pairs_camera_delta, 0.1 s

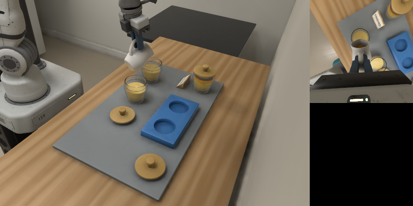R -60 -211 907, 11 68 72, 64 51 -58, 12. Camera 1394, 6 -78 -62

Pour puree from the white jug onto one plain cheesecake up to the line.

position x=+11 y=-3 z=+8 rotation rx=-4.0 ry=-3.3 rz=+3.7 grip=-12
